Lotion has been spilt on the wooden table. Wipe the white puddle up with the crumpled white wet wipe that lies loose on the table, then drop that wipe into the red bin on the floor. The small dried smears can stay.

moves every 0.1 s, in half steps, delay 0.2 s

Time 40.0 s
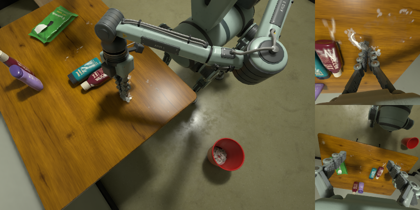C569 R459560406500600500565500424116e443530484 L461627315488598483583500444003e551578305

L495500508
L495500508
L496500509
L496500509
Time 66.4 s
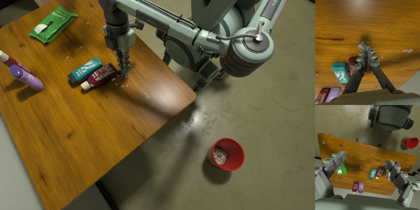C569 R459560406500600500565500424116e443529484 L461628337488598483582500443003e544575308

L498500489
L500500488
L500500488e507494496
L499500487e505494497
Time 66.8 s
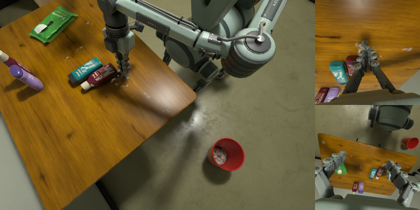C569 R459560406500600500565500424116e443529484 L461628335488598483582500443003e545575308

L498500485e505496497
L497500483
L497500483
L498500485
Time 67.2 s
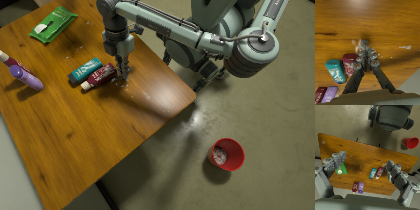C569 R459561406500600500565500424116e443529484 L461628331488598483582500443003e546574307

L499500487
L501500486
L502500485
L502500485
